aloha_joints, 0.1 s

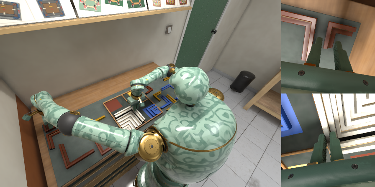R joints 106 0 -90 98 -121 109 62, 396 77 76, 0 0 -100, -1 100 0, 9. L joints -56 136 31 46 144 -84 106, 594 574 58, 1 21 -98, 100 0 1, 24. Torso joints 243. Base. Camera -29 414 773, 53 -46 -71, -60 -80 7
[-0.978, 2.375, 0.547, 0.806, 2.518, -1.460, 1.844, 0.22, 1.849, 0.001, -1.563, 1.704, -2.113, 1.907, 1.084, 0.08, 0.243, 0.000, 0.000, 0.000]

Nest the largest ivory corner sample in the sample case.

[-0.980, 2.377, 0.547, 0.805, 2.521, -1.461, 1.846, 0.22, 1.835, 0.004, -1.572, 1.708, -2.122, 1.895, 1.091, 0.00, 0.243, 0.000, 0.000, 0.000]
